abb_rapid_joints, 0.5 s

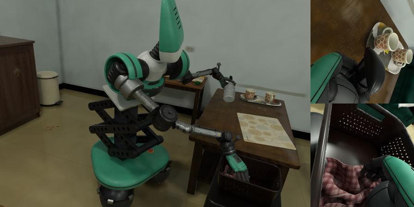R joints 86 -5 -85 48 21 -63 82, 691 75 424, 1 0 -100, 98 -20 0, 73, tips 15 3 124, 21 91 125, 4 91 125, -12 91 122, -28 92 108. L joints 0 52 79 48 70 -47 89, 264 935 639, 92 37 -15, 35 -55 76, 8, tips 16 -35 121, 20 -63 123, 4 -53 122, -12 -58 122, -28 -74 109. Torso joints 13. Base. Camera 955 -939 1183, -58 72 -38, 76 65 8
T_ROB_R: MoveAbsJ [86.4,-5.4,-85.4,47.9,21.0,-63.5,82.4], vmax, fine, tool0;
T_ROB_R: g_MoveTo 73.0;
T_ROB_R: Set_thumb [15.3,2.8,124.4];
T_ROB_R: Set_index [20.9,90.8,125.2];
T_ROB_R: Set_middle [4.2,90.8,125.2];
T_ROB_R: Set_ring [-12.2,91.1,121.6];
T_ROB_R: Set_little [-27.8,92.4,107.9];
T_ROB_L: MoveAbsJ [-0.1,51.6,78.8,48.4,69.8,-47.1,89.4], vmax, fine, tool0;
T_ROB_L: g_MoveTo 8.1;
T_ROB_L: Set_thumb [16.1,-34.7,121.1];
T_ROB_L: Set_index [20.0,-62.8,123.4];
T_ROB_L: Set_middle [4.3,-52.8,122.2];
T_ROB_L: Set_ring [-12.1,-57.9,121.5];
T_ROB_L: Set_little [-27.6,-73.7,109.0];
Set_torso [13.3];
Set_base [0.0,0.0,0.0];

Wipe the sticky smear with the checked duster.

T_ROB_R: MoveAbsJ [86.4,-5.3,-85.4,48.0,21.0,-63.5,82.4], vmax, fine, tool0;
T_ROB_R: g_MoveTo 72.9;
T_ROB_R: Set_thumb [15.4,2.8,124.4];
T_ROB_R: Set_index [20.9,91.3,125.4];
T_ROB_R: Set_middle [4.2,90.7,125.2];
T_ROB_R: Set_ring [-12.3,90.9,121.6];
T_ROB_L: MoveAbsJ [-0.4,51.8,78.9,48.4,69.8,-47.7,89.9], vmax, fine, tool0;
T_ROB_L: g_MoveTo 4.8;
T_ROB_L: Set_thumb [15.5,-33.1,122.6];
T_ROB_L: Set_index [21.0,-60.6,123.6];
T_ROB_L: Set_middle [4.3,-55.2,123.0];
T_ROB_L: Set_ring [-12.1,-57.8,121.5];
T_ROB_L: Set_little [-28.7,-71.5,108.9];
